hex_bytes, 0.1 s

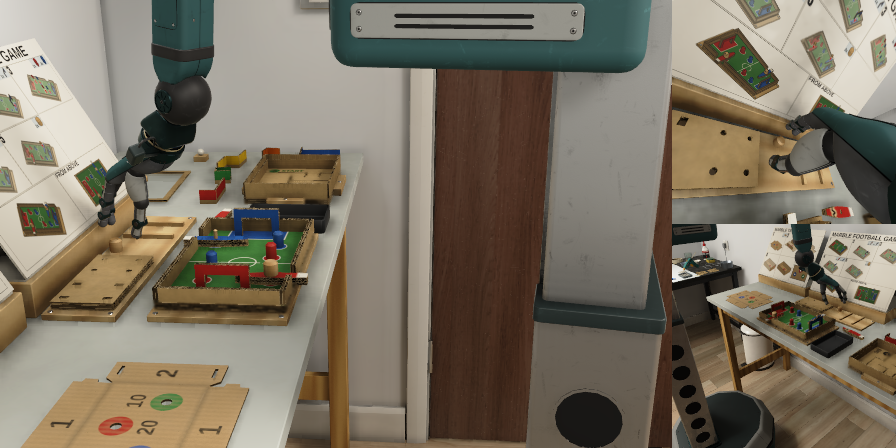R -312 404 1152, 0 100 0, -80 0 60, 59, tips 18 40 124, 22 113 121, 4 116 124. Base. Camera 463, -1 33 94, 100 2 0

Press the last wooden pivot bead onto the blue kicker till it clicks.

8008008008008008005C9800800800800800800800800800800800800
